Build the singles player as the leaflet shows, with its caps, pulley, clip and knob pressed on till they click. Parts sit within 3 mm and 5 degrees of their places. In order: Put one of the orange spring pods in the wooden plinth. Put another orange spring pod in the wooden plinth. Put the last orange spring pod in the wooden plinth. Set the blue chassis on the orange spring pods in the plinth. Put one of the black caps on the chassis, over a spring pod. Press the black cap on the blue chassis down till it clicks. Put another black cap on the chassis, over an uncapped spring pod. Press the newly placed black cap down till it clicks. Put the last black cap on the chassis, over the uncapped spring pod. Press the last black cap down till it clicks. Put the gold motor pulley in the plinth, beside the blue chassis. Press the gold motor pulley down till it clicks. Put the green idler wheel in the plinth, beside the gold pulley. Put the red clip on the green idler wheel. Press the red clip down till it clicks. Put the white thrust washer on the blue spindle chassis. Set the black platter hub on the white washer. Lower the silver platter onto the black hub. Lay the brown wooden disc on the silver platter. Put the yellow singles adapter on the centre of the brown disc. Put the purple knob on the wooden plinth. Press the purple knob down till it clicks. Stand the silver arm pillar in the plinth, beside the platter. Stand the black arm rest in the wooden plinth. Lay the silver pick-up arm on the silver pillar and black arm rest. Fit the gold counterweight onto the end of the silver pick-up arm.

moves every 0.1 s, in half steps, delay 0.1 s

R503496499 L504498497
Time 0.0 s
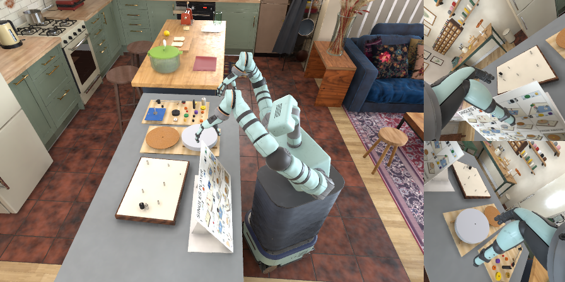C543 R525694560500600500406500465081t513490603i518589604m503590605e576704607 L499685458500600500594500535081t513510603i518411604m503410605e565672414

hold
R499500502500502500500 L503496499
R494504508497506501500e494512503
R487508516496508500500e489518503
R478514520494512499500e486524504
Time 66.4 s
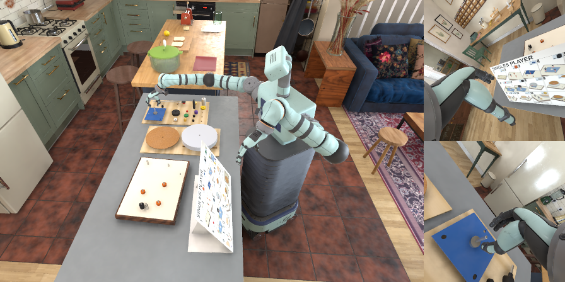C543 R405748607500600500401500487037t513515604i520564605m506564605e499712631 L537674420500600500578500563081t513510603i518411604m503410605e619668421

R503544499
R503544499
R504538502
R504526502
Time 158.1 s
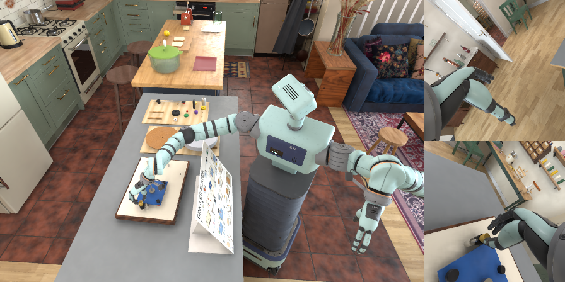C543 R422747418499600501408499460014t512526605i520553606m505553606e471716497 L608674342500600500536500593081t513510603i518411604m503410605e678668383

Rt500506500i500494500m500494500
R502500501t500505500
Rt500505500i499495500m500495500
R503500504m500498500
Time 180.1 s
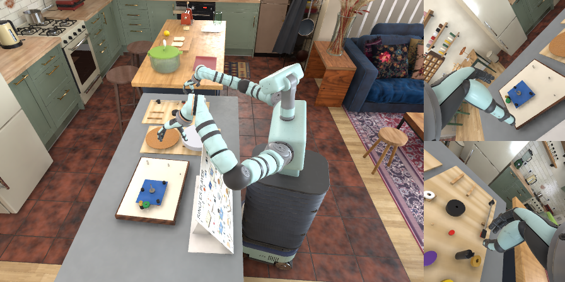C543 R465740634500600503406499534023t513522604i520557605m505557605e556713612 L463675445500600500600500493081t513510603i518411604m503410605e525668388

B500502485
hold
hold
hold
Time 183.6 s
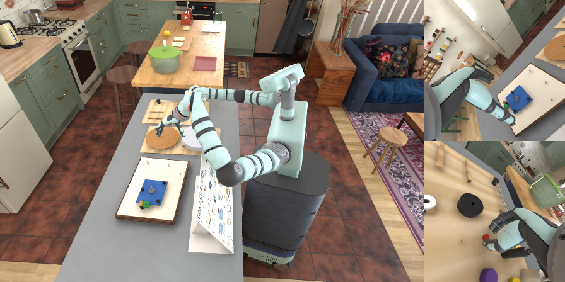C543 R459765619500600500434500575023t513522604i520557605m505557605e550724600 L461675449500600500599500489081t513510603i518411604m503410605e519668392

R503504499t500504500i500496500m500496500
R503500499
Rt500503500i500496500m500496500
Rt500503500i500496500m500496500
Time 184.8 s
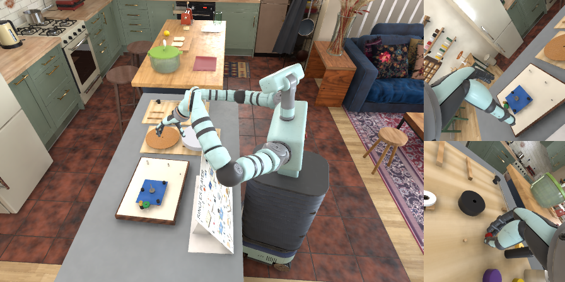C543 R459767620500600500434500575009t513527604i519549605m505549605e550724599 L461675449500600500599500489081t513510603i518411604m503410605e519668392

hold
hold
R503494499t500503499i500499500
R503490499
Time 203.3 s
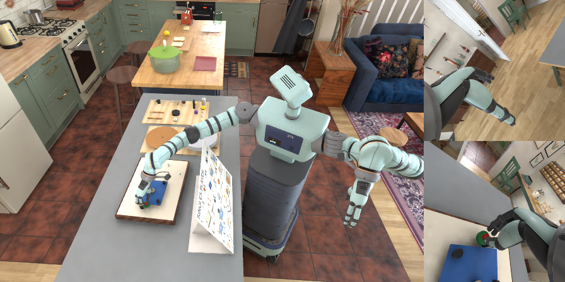C543 R429747417499600502441501419010t513527604i520550605m506550605e477717498 L609675361500600500536500593081t513510603i518411604m503410605e680668403

R501502503t500504500i500494500m500494500
R501502503t500504500i500494500m500495500
R501504503t500504500
R504508502t500504500
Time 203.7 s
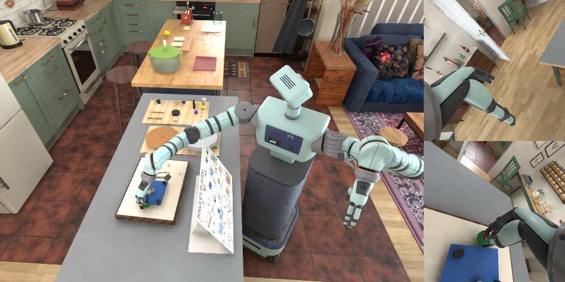C543 R429748417499600502441501419000t513532604i521544606m506544606e477718499 L609675361500600500536500593081t513510603i518411604m503410605e680668403

R503512504t500502500i499498499
R501518503500500500500t500505499i499497499m499498500
R501522503t501509497i498496498m499497499
R501522503t501511496i498495498m500496499
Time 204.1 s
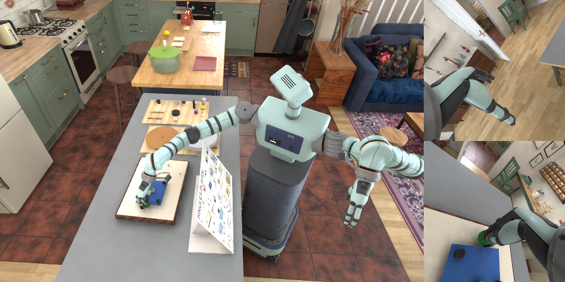C543 R429748417499600502441501419000t513534605i520542605m505540604e477718499 L610674361500600500536500593081t513510603i518411604m503410605e680668403

Ri498494498m500496499
hold
hold
hold
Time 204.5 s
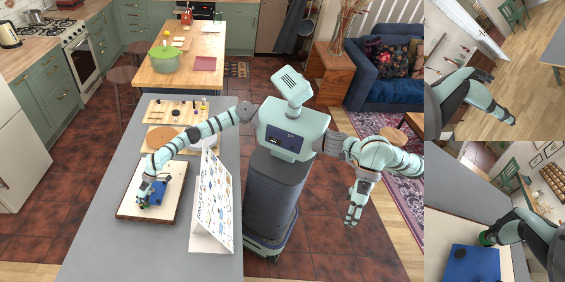C543 R429749417498600502441500419000t512535604i519540605m505539603e477718498 L610675361499600500536500593081t513510603i518411604m503410605e679668402

R498508504
R498490504501502498500
R497464505500510500500i499496498
R499436511499518502500t501509496i499497498m500498498
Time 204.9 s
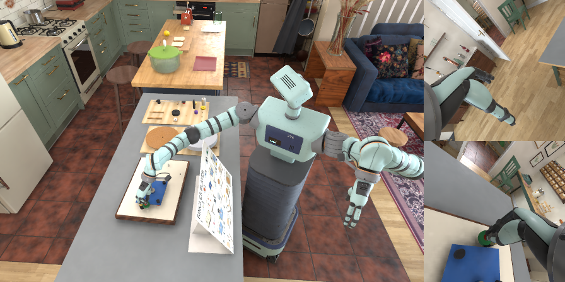C543 R429747417499600503440502420000t513535604i519540605m505540604e477718498 L609675361500600500536500593081t513510603i518411604m503410605e679668402

R502420526500528500500t501503498i500503500m500503500
R502416539498534499500t500491500i501513501m500514501
R494430558498536499500t500482501i501517501m500517501
R488450573500536500500t500482501i500517500m500518501
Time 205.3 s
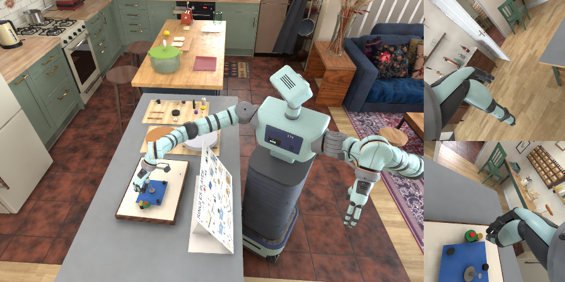C543 R428731423499600501424500436004t513531604i520548605m506548605e475712501 L609674361500600500536500593081t513510603i518411604m503410605e680668403

R485470583500536500500
R485482587500536500500
R488490582501534498500i500502500
R492496570501528498500
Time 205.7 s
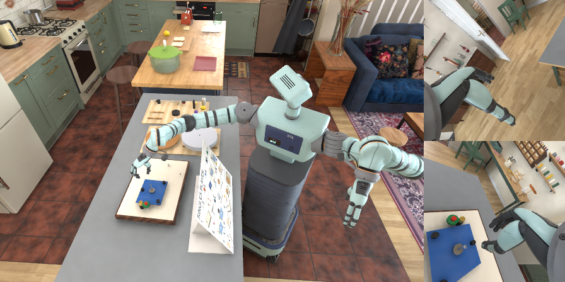C543 R425725440499600501409499459032t513517604i520561605m506562606e471709513 L609674361500600500536500593081t513510603i518411604m503410605e680668403

R496498550501520498500
R496498532503512499500
R498498517502506501500
hold
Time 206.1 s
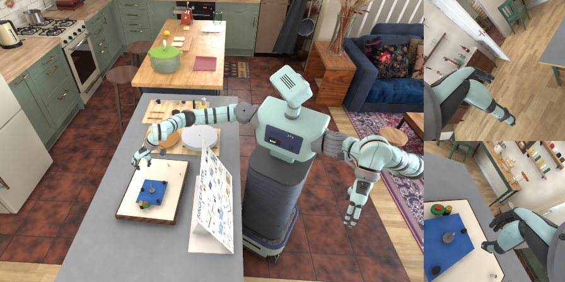C543 R424725450500600501404500471033t513516604i520562605m506562606e470708521 L609674361500600500536500593081t513510603i518411604m503410605e679668403

hold
hold
B501501497
B503503487
B505505473
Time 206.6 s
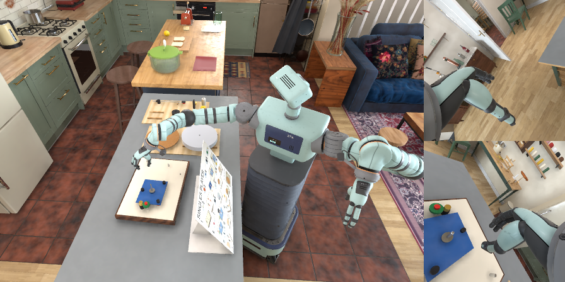C543 R423725450499600502404500471033t513516604i520562605m506562606e470708522 L609674361500600500536500593081t513510603i518411604m503410605e679668402

B508507459
B510510447
B512512438
B514513433
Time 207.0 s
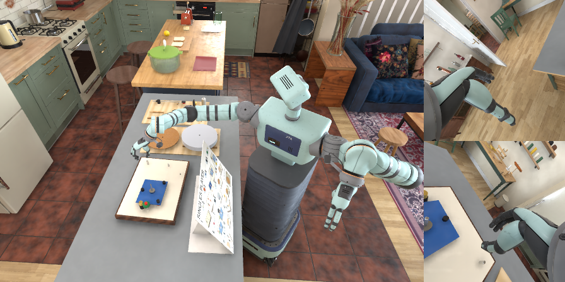C543 R418725468500600502401500483033t513516604i520562605m506562606e474708534 L591674357500600500547500588081t513510603i518411604m503410605e666668390

B514513429
B514513428
B514512432
B512511438
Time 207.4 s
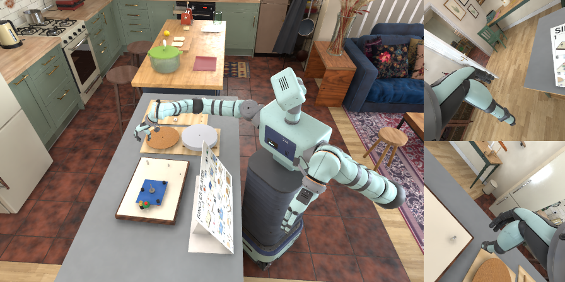C543 R415725501500600502400500505033t513516604i520562605m506562606e483708553 L561675355500600500565500576081t513510603i518411604m503410605e641668371

B510510447
B508508458
B506505472
B503503487
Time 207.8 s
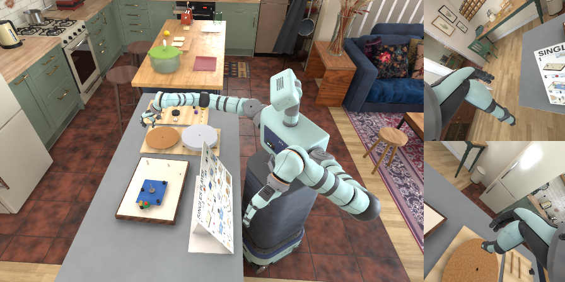C543 R417725526500600502402500521033t513516604i520562605m506562606e493708567 L536675359500600500576500564081t513510603i518411604m503410605e618668361

hold
hold
hold
hold
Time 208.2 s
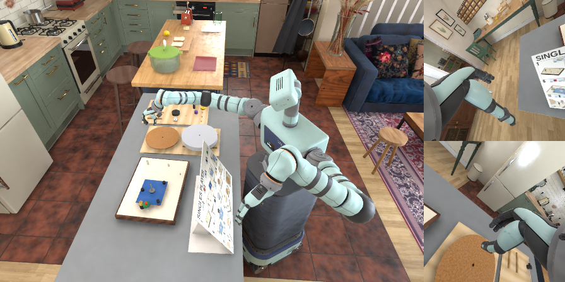C543 R417725530500600502403500523033t513516604i520562605m506562606e494708568 L533674360500600500578500563081t513510603i518411604m503410605e615668360

hold
R506498510500504500500
R512496525500512500500
R518494543500520500500
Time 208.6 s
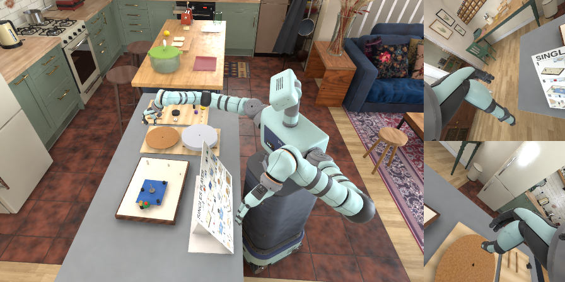C543 R418725530500600502403500525033t513516604i520562605m506562606e494708569 L533675359500600500578500563081t513510603i518411604m503410605e615668360

R523496558500526500500
R528498570500530500500
R533498579500534500500
R533496582500538500500
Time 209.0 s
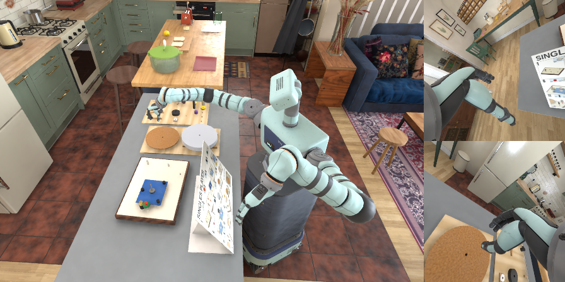C543 R422725542500600501409500542033t513516604i520562605m506562606e499706577 L533674360500600500578500563081t513510603i518411604m503410605e615668360

R532496581500538500500
R532498581500536500500
R531500582500536500500
R531506582500538500500
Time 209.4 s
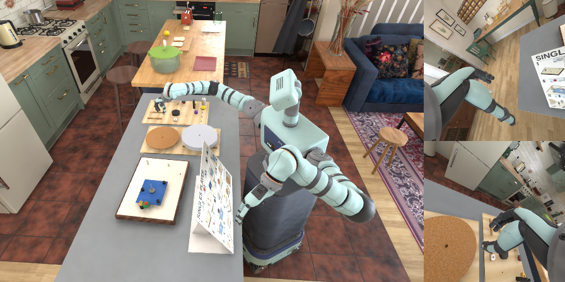C543 R429725560500600501425499566033t513516604i520562605m506562606e507699587 L533675360500600500578500563081t513510603i518411604m503410605e615668360

R533514579500538500500
R532522576501536498500
R529532572501536498500
R526546566500538500500
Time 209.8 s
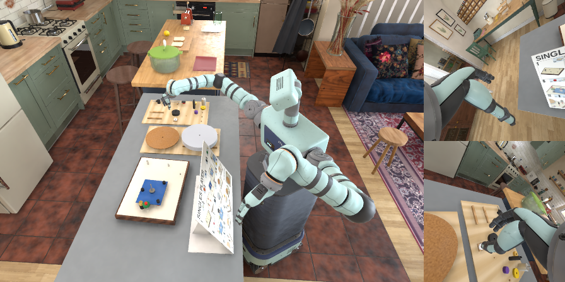C543 R435729578500600501446500584033t513516604i520562605m506562606e515692593 L533674360500600500578500563081t513510603i518411604m503410605e615668360

R523556555500538500500
R519564544500536500500
R516568534500534500500
R511566522500532500500
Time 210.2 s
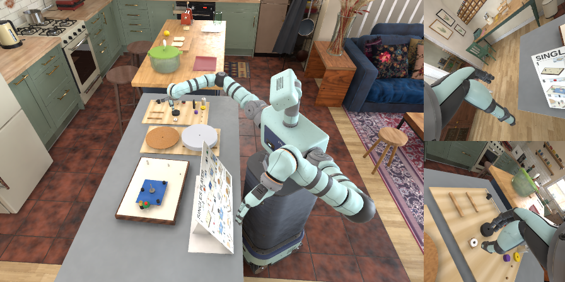C543 R439740589500600500470500595033t513516604i520562605m506562606e517692594 L533674360500600500578500563081t513510603i518411604m503410605e615668360

R508560511500528500500
R504548505500522500500
R504538502502516501500
R504526500502510501500
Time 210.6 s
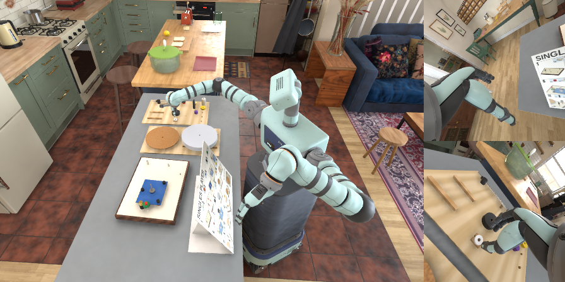C543 R441756594500600499494501600033t513516604i520562605m506562606e514701593 L533674360500600500578500563081t513510603i518411604m503410605e615668360

R504516500
R502506501
R503502499
hold
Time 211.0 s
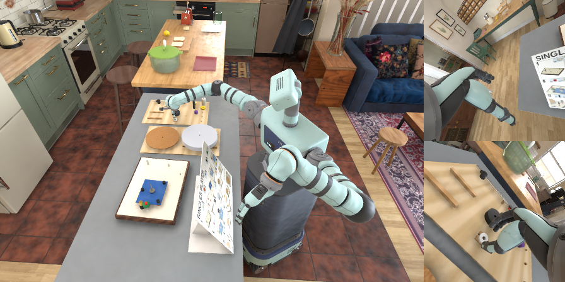C543 R441761594500600500499500600033t513516604i520562605m506562606e513704592 L533674360500600500578500563081t513510603i518411604m503410605e615668360

hold
hold
R502508501
R502522501
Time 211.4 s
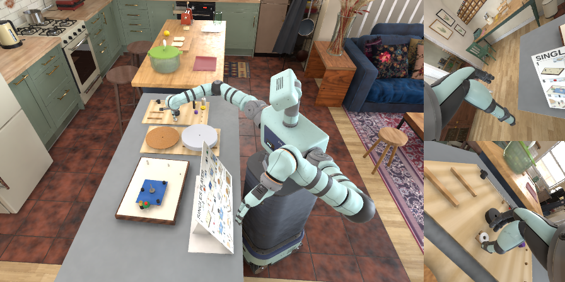C543 R441761594500600500499500600033t513516604i520562605m506562606e513704592 L533674360500600500578500563081t513510603i518411604m503410605e615668360

R503524499
R503518499t500503500i500497500m500496500
R503510499t500505500i500495500m500494500
Rt500505500i500495500m500494500
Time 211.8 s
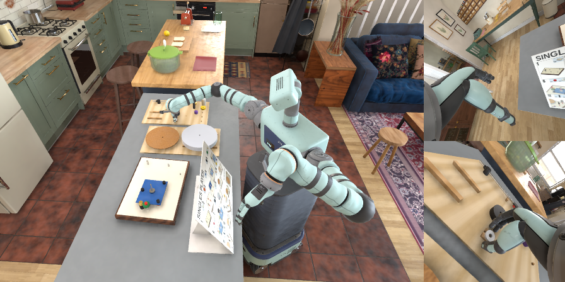C543 R441767594500600500499500600030t513518604i520560605m505560606e512707592 L533675360500600500578500563081t513510603i518411604m503410605e615668360

Rt500505500i500495500m500494500
Rt500504500i500499500m500494500
Rt500504500m500499499
Rt500501500i500498500m500498499
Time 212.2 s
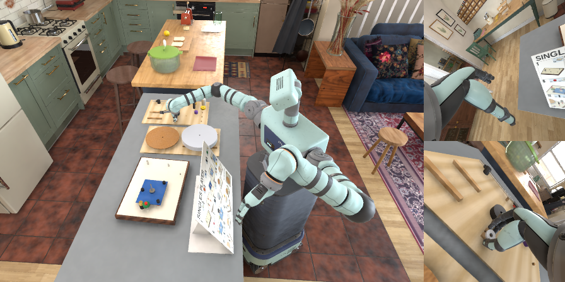C543 R441767594500600500499500600021t513523605i520557606m506555606e512707592 L533674360500600500578500563081t513510603i518411604m503410605e615668360

Rt500503499i499496499m500496498
hold
hold
hold
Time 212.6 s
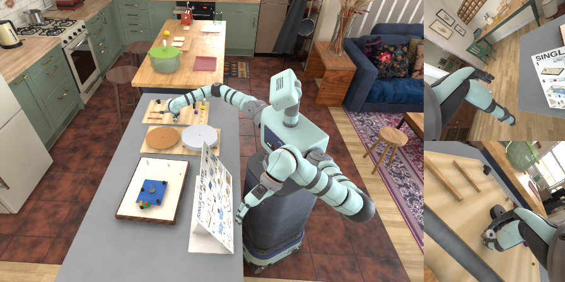C543 R441767594500600500499500600020t513523604i520556605m506555606e512707592 L533674360500600500578500563081t513510603i518411604m503410605e615668360

R503494499i500498500
R503488499
R503476499
R503462499
R503442495499490502500
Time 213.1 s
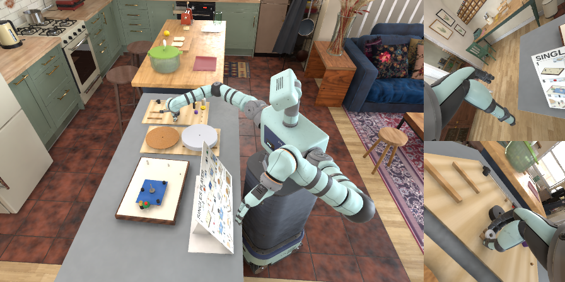C543 R441765594500600500499500600019t513523604i520555605m506555605e512706592 L533675360500600500578500563081t513510603i518411604m503410605e615668360

R502422488500480500500
R501412469500474500500
R500412445500468500500
R499430422498466499500
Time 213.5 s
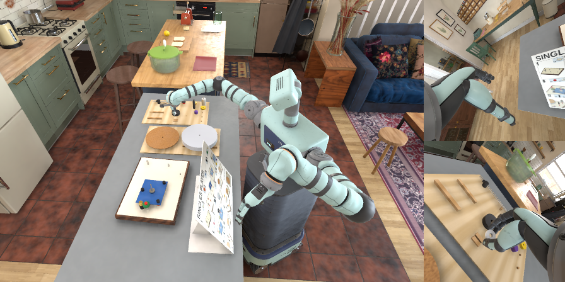C543 R441750591500600500485500599019t513523604i520555605m506554605e515697593 L533674360500600500578500563081t513510603i518411604m503410605e615668360

R497454405498468499500e480518487
R494476397500468500500e472536480
R492488392500466500500e465538472
R493494390498466499500
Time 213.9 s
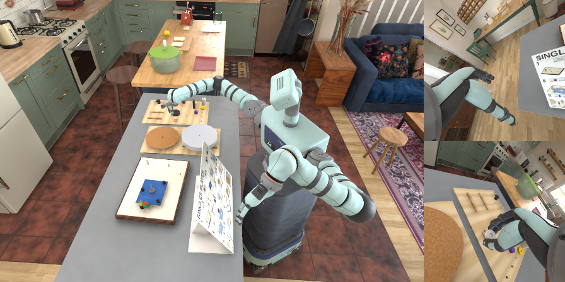C543 R440739571500600500461500592019t513523604i520555605m506554605e512697591 L533675359500600500578500563081t513510603i518411604m503410605e615668360

R495496391498468499500
R495498391499468502500
R495498391499466502500
R495496391500466500500
